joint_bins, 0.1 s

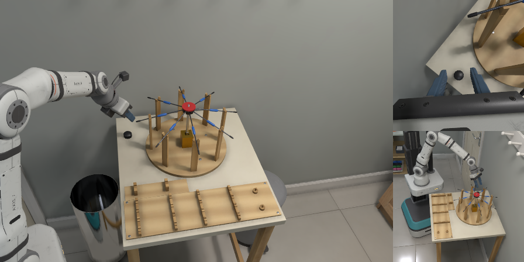R joints -45 17 105 -19 31 -145, 503 390 102, 45 21 -87, 42 -91 0, 46. Torso joints 285. Camera 235 -482 880, 40 61 -69, 87 -50 6

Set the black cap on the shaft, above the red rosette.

128 131 131 125 121 129 106 128
